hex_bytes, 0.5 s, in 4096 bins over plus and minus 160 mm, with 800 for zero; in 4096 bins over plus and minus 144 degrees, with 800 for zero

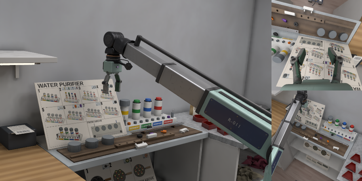R -94 251 1403, 0 100 0, -60 0 -80, 70. Base. Camera 495, 1 17 99, 100 -6 0

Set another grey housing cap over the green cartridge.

82E89BE767FE7FA7DE466800800800
